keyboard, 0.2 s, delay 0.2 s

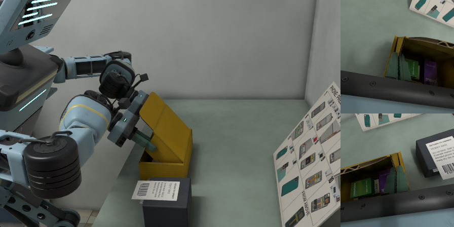R -81 449 784, 79 60 -13, -19 4 -98, 2. L -53 453 981, 80 60 -10, -10 -4 -99, 2. Base. Camera 577, -3 41 91, 100 6 0

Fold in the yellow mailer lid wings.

R> x2 L> z28
